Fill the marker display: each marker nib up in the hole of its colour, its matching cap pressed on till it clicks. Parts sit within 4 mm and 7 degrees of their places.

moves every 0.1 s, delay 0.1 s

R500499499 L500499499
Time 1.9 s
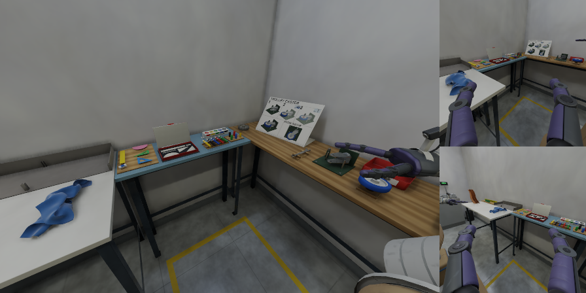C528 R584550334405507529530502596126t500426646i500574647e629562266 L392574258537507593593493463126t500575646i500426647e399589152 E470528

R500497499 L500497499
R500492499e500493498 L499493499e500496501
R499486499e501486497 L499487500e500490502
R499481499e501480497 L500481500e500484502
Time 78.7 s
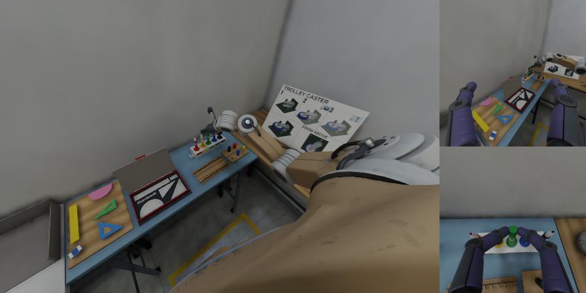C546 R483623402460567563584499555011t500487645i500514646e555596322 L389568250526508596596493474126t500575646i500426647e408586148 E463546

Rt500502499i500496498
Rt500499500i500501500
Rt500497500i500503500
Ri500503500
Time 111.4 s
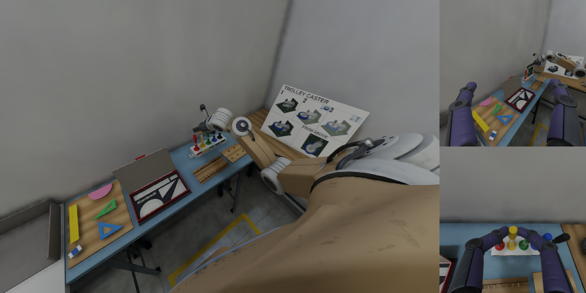C546 R475614397457564563582500557011t500487646i500514646e546599317 L389568250526508596596493474126t500575646i500426647e408586148 E463546

hold
hold
R502507500
R502514500500499500500
R502517500
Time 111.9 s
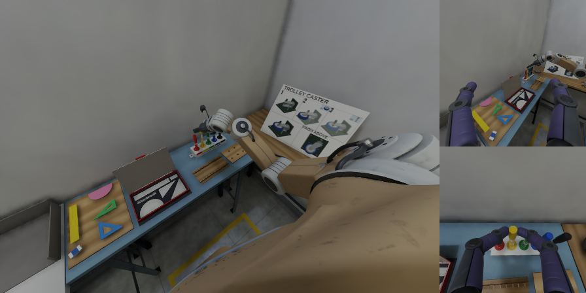C546 R475617397457564563582500557011t500487646i500514646e547599317 L389568250526507596596493474126t500575646i500426647e408586148 E463546

R501516500
R501513500
R502509500e506499502
R502507499
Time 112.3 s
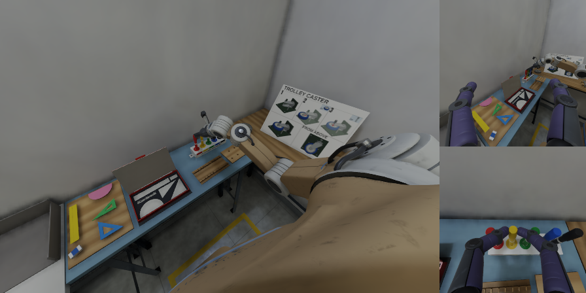C546 R474623397456564563582500557011t500487645i500514646e549600316 L389568250526508596596493474126t500575646i500426647e408586148 E463546

R502506499
R502505499500500500500
R502504500
R502499500
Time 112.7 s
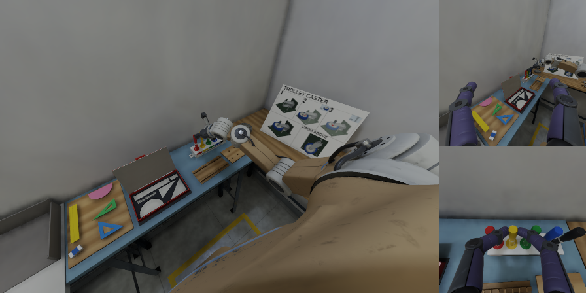C546 R474624397456563564582500557011t500487645i500514646e551600317 L389568250526507596596493474126t500575646i500426647e407586148 E463546

R502494500
R501492500
R501491499
hold
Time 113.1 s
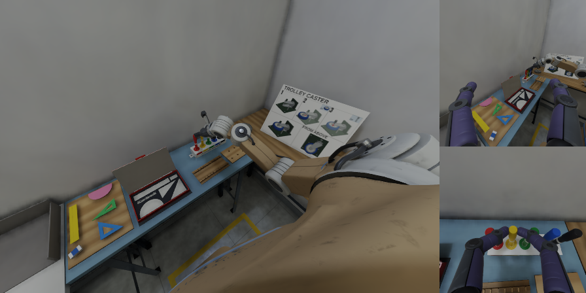C546 R475622397456564563582499557011t500487645i500514646e550600317 L389568250526508596596493474126t500575646i500426647e408586148 E463546

hold
hold
hold
hold
R501502500
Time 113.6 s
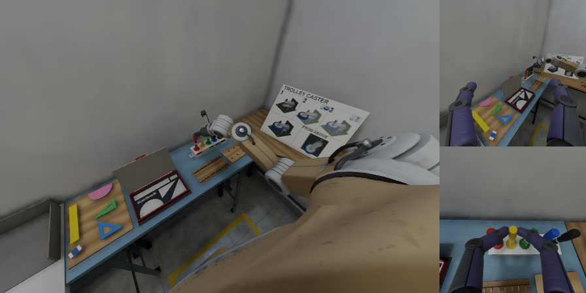C546 R475621397456564563582499557011t500487645i500514646e550600317 L389568250526507596596493474126t500575646i500426647e408586148 E463546

R501506500t500507497i500488495
R502505500t500503499i500496499
R502501499t500499500i500501500
Rt500497500i500503500
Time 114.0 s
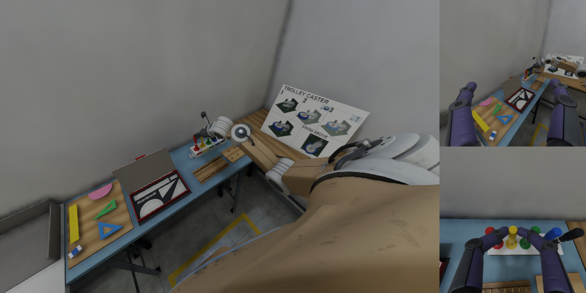C546 R475623397456564563582500557012t500486646i500514646e550600317 L389568250526507596596493474126t500575646i500426647e408586148 E463546

hold
hold
Rt500499500
Rt500498500i500501500
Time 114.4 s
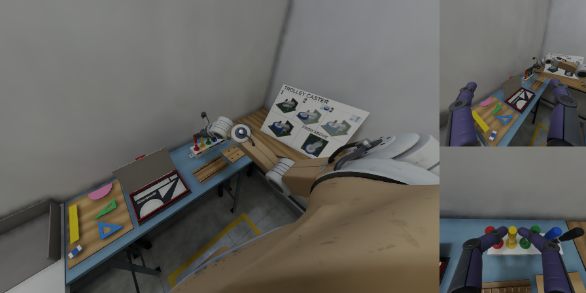C546 R475623397456564563582499557017t500483646i500517646e550600317 L389568250526507596596493474126t500575646i500426647e408586148 E463546

hold
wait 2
R507492492501500501500
R514484483t500493500i500507500
R522478474502499502500t500490500i500510500
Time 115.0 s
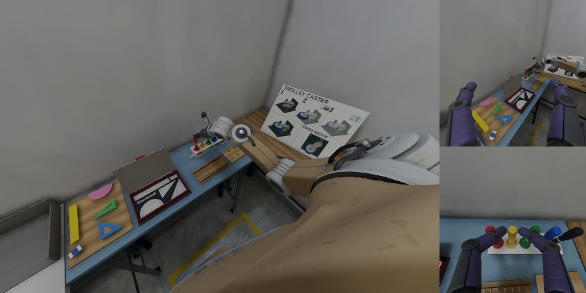C546 R476622395456563564582500557021t500481646i500518646e553602314 L389568250526508596596493474126t500575646i500426647e408586147 E463546

R529475469504499503500e518513475
R534476468504499503500e517513471
R536479470504499503500e511511471
R532485474504499503500
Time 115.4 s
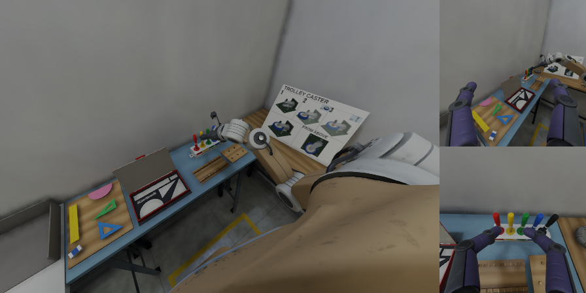C546 R488612382452558566581500559039t500471646i500527646e559607302 L389568250526507596596493474126t500575646i500426647e407586148 E463546

R526490480503499502500
R517492486502499502500
R511494491501499501500
R506497495
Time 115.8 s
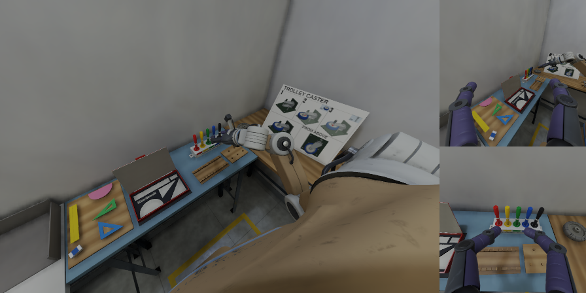C546 R497608375450553568580500560040t500471646i500528646e563609297 L389568250526507596596493474126t500575646i500426647e407586148 E463546

hold
hold
R501499500
hold
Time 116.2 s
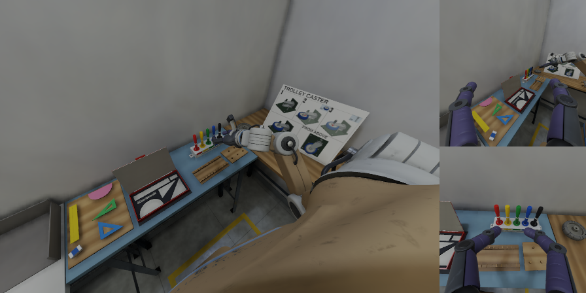C546 R498607374449553568580500560040t500471646i500528646e564608297 L389568250526508596596493474126t500575646i500426647e407586148 E463546

hold
hold
hold
hold
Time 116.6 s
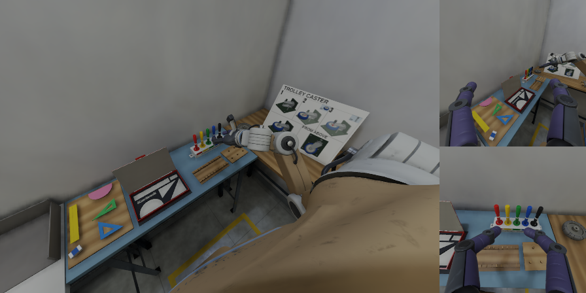C546 R498607374449553568580500560040t500471646i500528646e564608297 L389568250526508596596493474126t500575646i500426647e407586148 E463546

hold
hold
hold
hold
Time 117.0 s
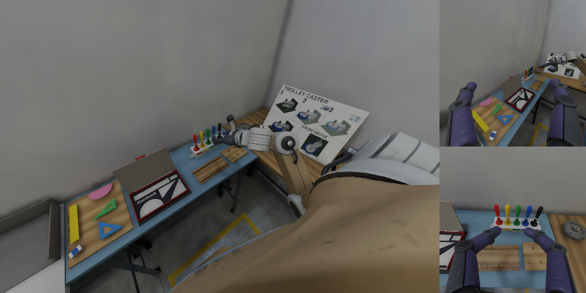C546 R498607374449553568580500560040t500471646i500528646e564608297 L389568250526508596596493474126t500575646i500426647e407586148 E463546

done
